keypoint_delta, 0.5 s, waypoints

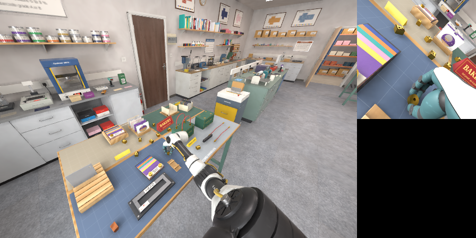R -76 697 621, 0 100 0, -81 0 58, 16, tips 15 28 125, 24 58 125, 6 60 125, -10 40 60, -21 40 54. Base. Head -46 32. Camera 712, 0 54 84, 100 0 0

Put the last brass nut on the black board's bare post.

R500484500487501510511501492t501513497i499494498m499495498r500501497l500501497 E501500
